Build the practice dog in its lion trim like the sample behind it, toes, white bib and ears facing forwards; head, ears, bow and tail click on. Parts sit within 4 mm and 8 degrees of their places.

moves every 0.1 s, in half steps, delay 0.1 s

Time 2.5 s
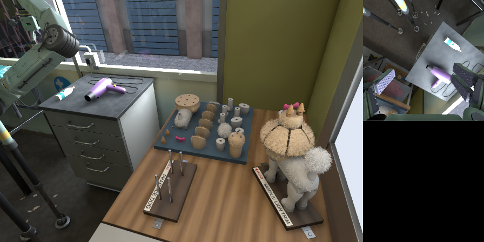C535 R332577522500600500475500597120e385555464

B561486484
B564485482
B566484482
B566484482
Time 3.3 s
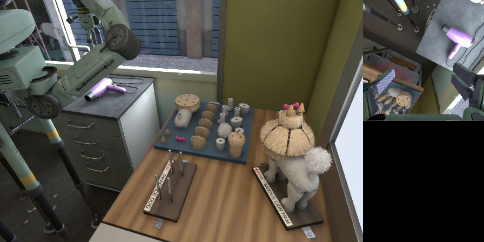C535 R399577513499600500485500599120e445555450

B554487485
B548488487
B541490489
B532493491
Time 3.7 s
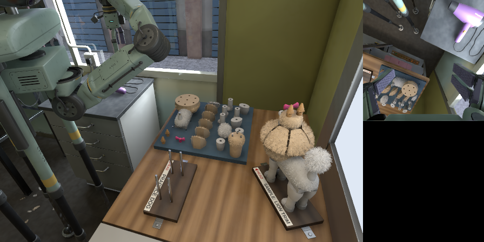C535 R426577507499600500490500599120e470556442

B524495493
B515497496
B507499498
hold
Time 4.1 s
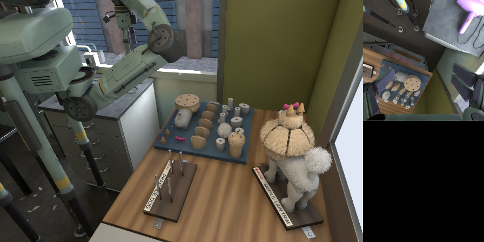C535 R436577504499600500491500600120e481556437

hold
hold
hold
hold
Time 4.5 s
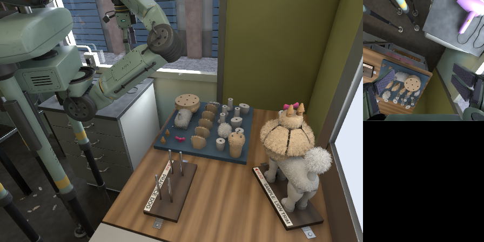C535 R436577504500600500491500600120e482555437

hold
R517508496500502500460
R535516490500506500460
R558528485500508500460
R574536482500510500460e513526443
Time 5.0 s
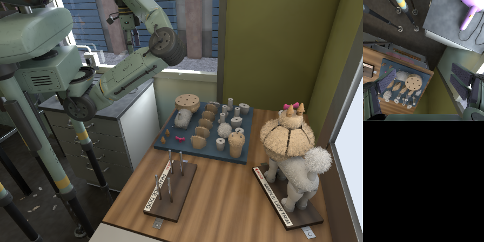C535 R441579503500600500494500600113e483558435

R585538480500512500460e504516428
R589540476500514500460e502518430
R589542478500514498460e496510431
R589542478500514498460e495512439
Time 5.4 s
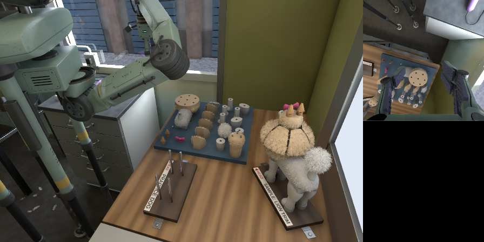C535 R460588498499600500504500600078e485563421

R589540478500514498468e498520449
R591542476500514498500e490508450
R591542478500512498500e489504456
R587540478500512498500e498516468
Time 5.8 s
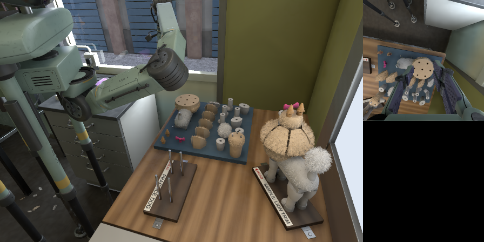C535 R479598493500600500514500599042e483566409

R591542478500514500500
R591542478500514500500
R583538479500512498500
R577536481500512498500
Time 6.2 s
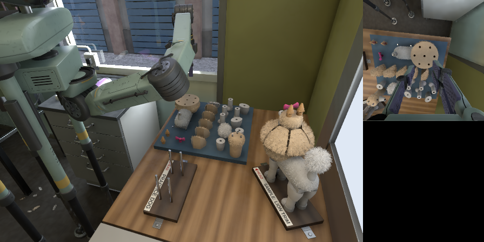C535 R499607488499600500524500597041e484571404

R552534488500508498500e497502490
R529530493e489482489
R510516497
hold
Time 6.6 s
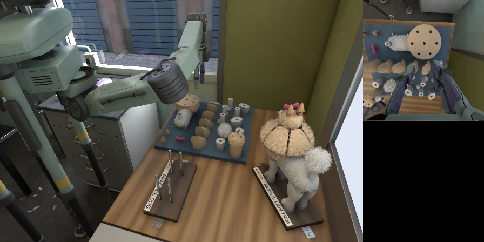C535 R508614486500600500528500596041e483572401

hold
hold
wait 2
R514508498500504500500
R531516491500506500500
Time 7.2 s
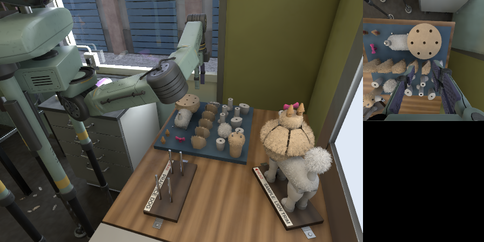C535 R508614486500600500528500596041e483571401

R550528486500508500500
R563536481500510500500
R573540478500510500500
R577542477500512498500
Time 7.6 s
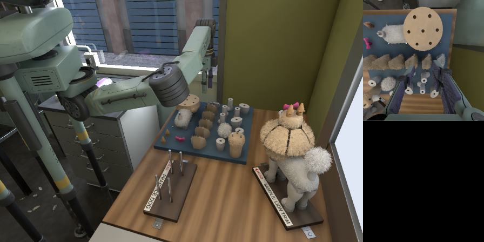C535 R518619483500600500534500594041e484575401

R575540478500512498500
R567538479500510498500
R544534487500506498500
R523530493
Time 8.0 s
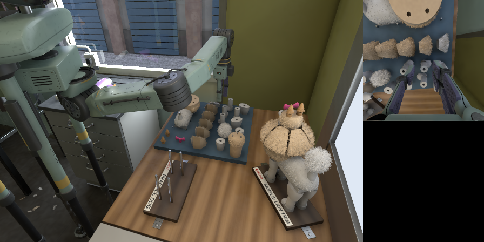C535 R534628478500600500541500591041e486580403

R508516497
hold
R500500500
hold
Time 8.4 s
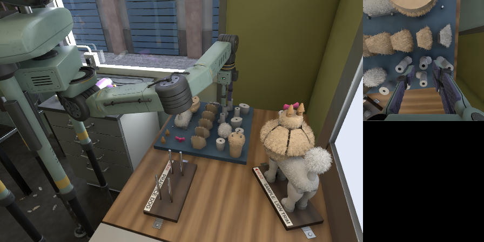C535 R537632477500600500542500591041e487582403

R500500502500504500500
R500500502500514500500
R500502500500524500500
R500504500500534500500
R500504500500542500500
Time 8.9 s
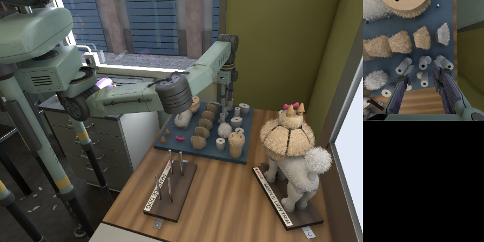C535 R537632477500600500551500586041e487582403

R500504500500544500500
R500504500500544500500
R500504500500544500500
R500502500500544500500
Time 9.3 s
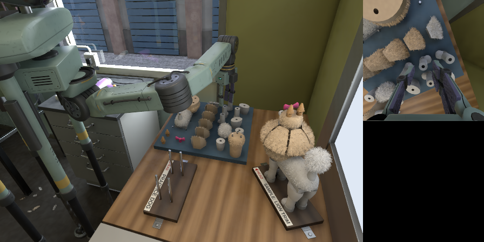C535 R537633477500600500576500565041e486581403

R500504500502542500500
R500504500502544500500
R500504500500544500500
R500504500500544500500
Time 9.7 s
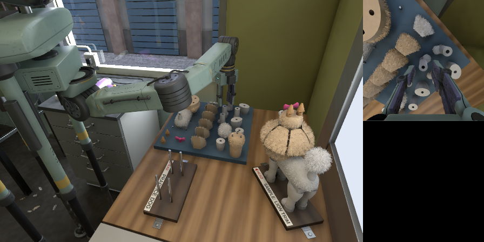C535 R537634477500600500593500537041e486580403

R500504500500544500500
R500504500500544500500
R502504500500544500500
R502504500500542500500
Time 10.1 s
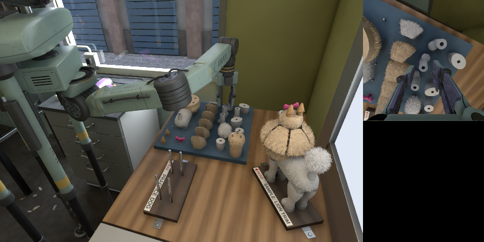C535 R537635477500600500600500504041e486579403

R500502500500542500500
R500504500500542498500
R500510500500538500500
R500518500500528500500
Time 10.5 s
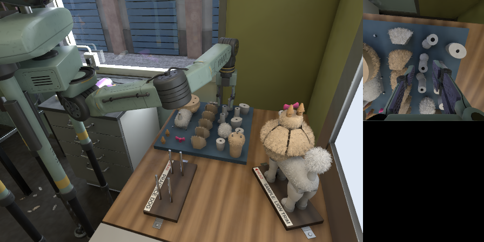C535 R537636477500600500596500472041e486578403

R500528500500514500500
R500534500500506500477
R500522500
hold
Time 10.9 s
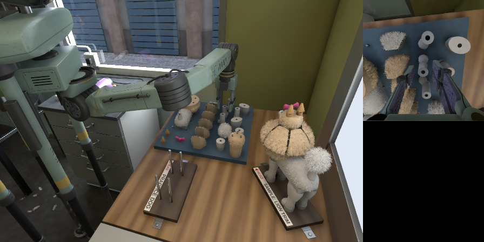C535 R538641477500600500591500459041e486580403

R498500500
hold
hold
hold
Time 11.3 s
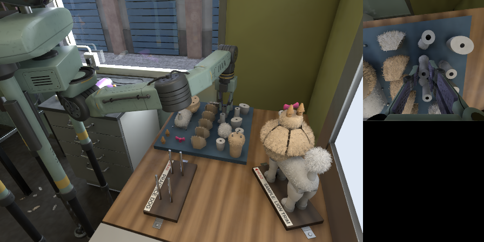C535 R537642477500600500591500459021e486580403

hold
R502482500
R500460498
R497442494500496500500
R493438489500494500500
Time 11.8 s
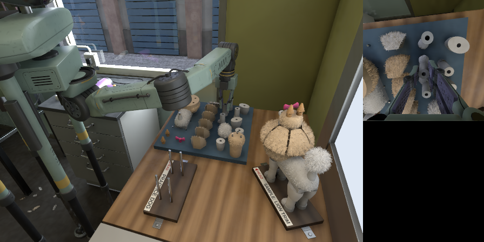C535 R537638477500600500591500459021e486578403

R491448487500492500500
R490460483500490500500
R482466466500482500500
R470466444500470500500
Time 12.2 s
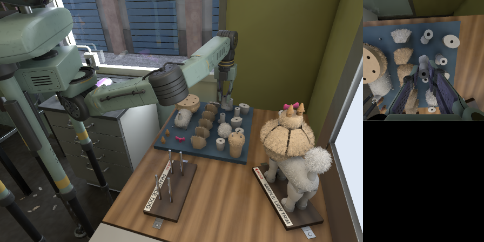C535 R536627474500600500593500464021e483573400

R460474425500460502500
R451482416500454502500
R450486414500452502500
R450486410500450502500
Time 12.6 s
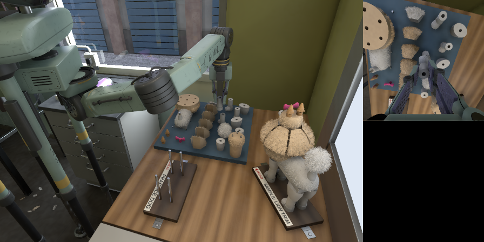C535 R527621459501600500600499491021e475572386

R450486408500450502500
R452486412498452502500
R452486412498450502500
R450486410500450502500e422494439
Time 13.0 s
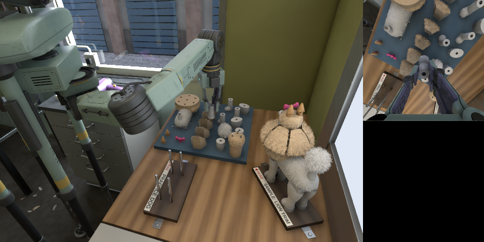C535 R516618440501600500596499528021e462574369

R450486410500452502500e418492444
R448484407500450502500e409490447
R450486410500450502500e412494456
R452486412498452502500e412488464
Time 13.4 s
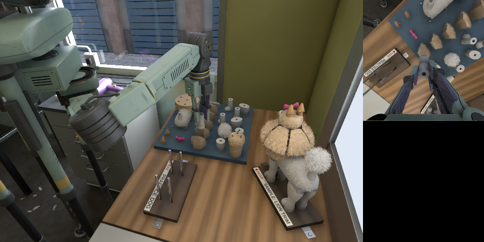C535 R505614420501600501579499561021e444574356

R450484410498450502500e407492467
R451484414500452502500e408494473
R453486416500454502500e412496480
R460492429500460502500e425490489
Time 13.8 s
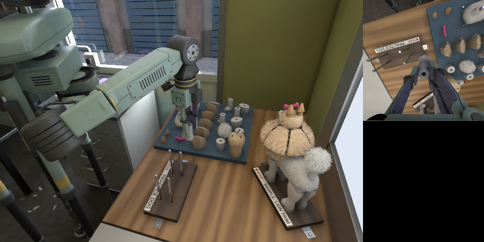C535 R494611401500600500551500586021e423572349

R473508453500474502500e444488496
R487520474498486500500e470494499
R497518492498494500500
R500506498
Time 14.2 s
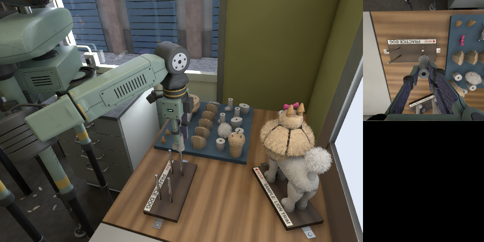C535 R488612390500600500532500595021e411571348

hold
hold
R500506502
R500512502
R500514502
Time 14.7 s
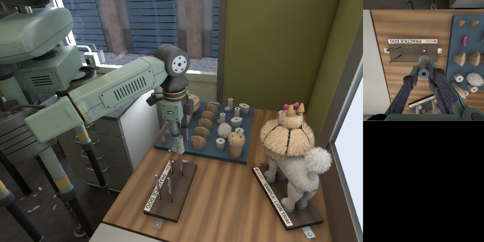C535 R488614390500600500532500595021e411571347

R500512500
R500508500
hold
hold
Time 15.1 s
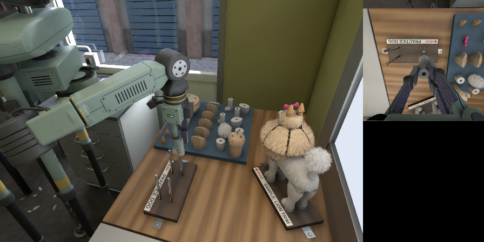C535 R488616390500600500532500595021e411573347

hold
R500520500
R500542500
R500564500
R500576500
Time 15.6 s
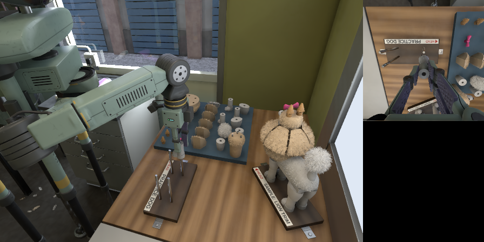C535 R488621390500600500532500595021e411575346

R498580500
R500574500
R500558500
R500540500
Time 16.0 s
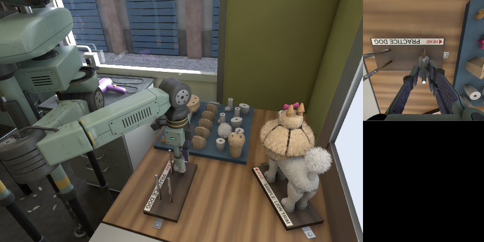C535 R488637390500600500532500595021e410583344

R500518500
R500506500
hold
hold
R500500500500500500509
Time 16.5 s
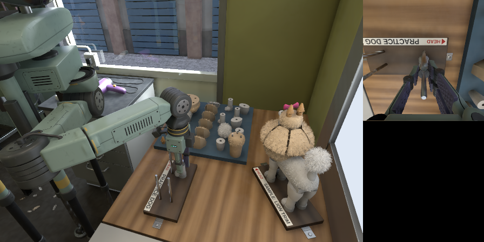C535 R488643390500600500532500595021e411586344

hold
hold
hold
hold
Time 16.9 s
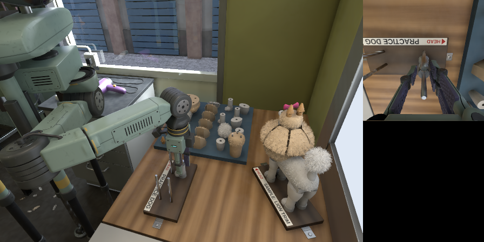C535 R488643390500600500532500595030e410586344

hold
R500480500
R500456500
R500430500
R500412500e501450512
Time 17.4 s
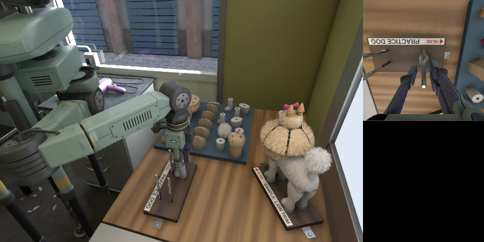C535 R488636390500600500532500595030e410584344

R507406511500498500500
R515414524500494500511
R533446550500486500500
R546482574500480502500
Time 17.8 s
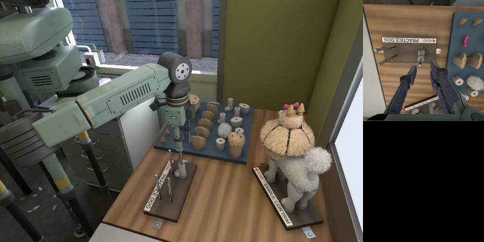C535 R490617394501600500529500596035e413574347

R553508585500478502500
R554516589500476500500
R556520589502476498500
R554520589502476498500e586498540
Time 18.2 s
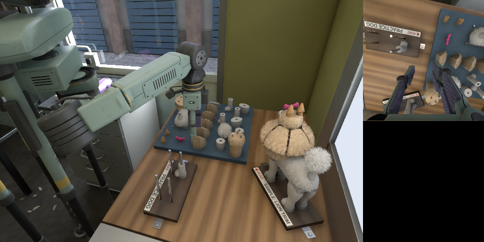C535 R502618412499600500512500599041e433571352

R554520589500476498500
R556520591500474498500
R556522587500476500500
R556522589500476500500
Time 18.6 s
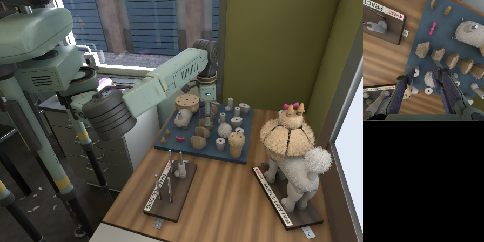C535 R514623432499600500493500600041e452571363

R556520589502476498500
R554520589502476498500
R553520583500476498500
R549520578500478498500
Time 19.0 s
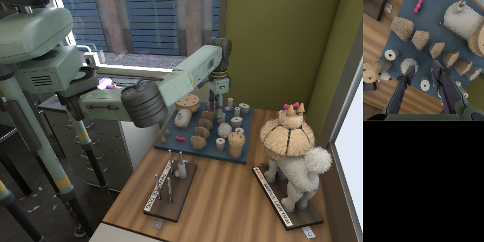C535 R526627450499600500476500597041e470574377

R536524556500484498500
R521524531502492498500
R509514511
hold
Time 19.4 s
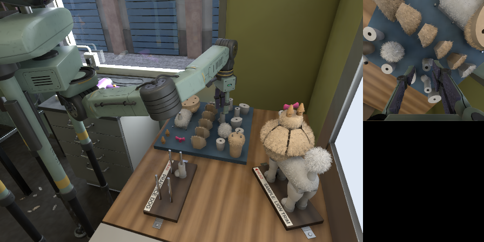C535 R532632461499600500466500594041e479577389

hold
hold
R500484498
R502464500
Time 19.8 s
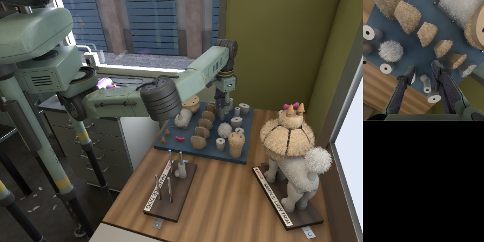C535 R533632461500600500466500594041e479578389

R510442503
R521430508
R535430514
R542440517
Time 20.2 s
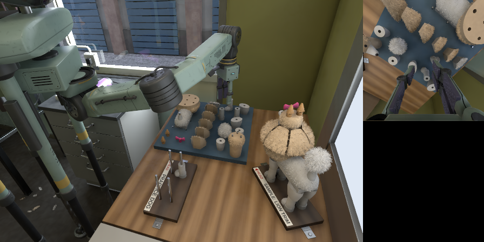C535 R536619462500600501466499594041e479573392

R537456514
R527468509
R514484504
hold
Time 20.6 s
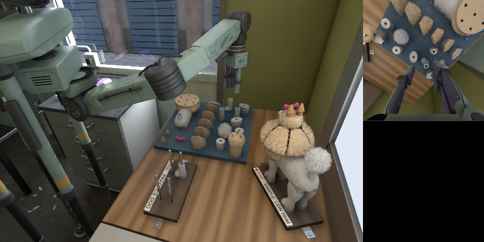C535 R543610465499600501466499594041e482569401

hold
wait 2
R493514507500504500500
R484530512500508500500
R476550519498514500500
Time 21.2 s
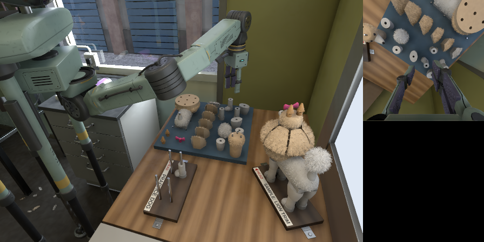C535 R543611465500600500467499595041e482569401

R469564523498520500500
R465570526500522498500
R469566525502520498500
R478554518502514500500e502512496
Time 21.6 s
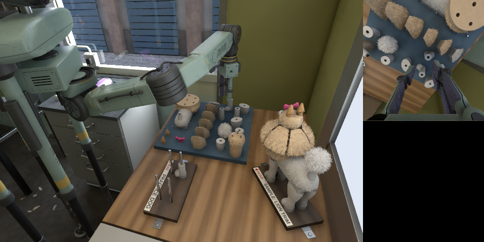C535 R536623470500600499480501598041e482573398

R489538509500508500500e502508498
R496518504e502504500
hold
hold
